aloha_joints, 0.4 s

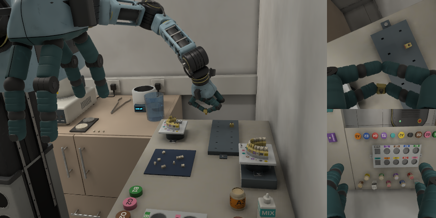R joints 20 107 -2 124 -66 96 122, 341 -359 375, 0 0 -100, 0 100 0, 112, tips 19 -66 131, 19 66 131, -19 66 131, -19 -66 131. L joints 77 62 -107 108 -126 76 34, 447 348 89, 15 35 -93, 91 -41 0, 0, tips 19 7 108, 19 -6 108, -19 -14 109, -19 13 109. Torso joints 832. Base. Camera 541 -655 489, -24 90 -36, 97 23 -8
[1.352, 1.083, -1.875, 1.889, -2.203, 1.332, 0.585, 0.00, 0.019, 0.007, 0.108, 0.019, -0.006, 0.108, -0.019, -0.014, 0.109, -0.019, 0.013, 0.109, 0.344, 1.860, -0.028, 2.169, -1.157, 1.676, 2.138, 1.00, 0.019, -0.066, 0.131, 0.019, 0.066, 0.131, -0.019, 0.066, 0.131, -0.019, -0.066, 0.131, 0.832, 0.000, 0.000, 0.000]

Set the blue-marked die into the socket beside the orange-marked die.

[1.344, 1.271, -1.940, 2.123, -2.377, 1.214, 0.323, 0.00, 0.019, 0.006, 0.108, 0.019, -0.007, 0.107, -0.019, -0.012, 0.108, -0.019, 0.012, 0.108, 0.342, 1.860, -0.027, 2.169, -1.158, 1.676, 2.138, 1.00, 0.019, -0.066, 0.131, 0.019, 0.066, 0.131, -0.019, 0.066, 0.131, -0.019, -0.066, 0.131, 0.832, 0.000, 0.000, 0.000]
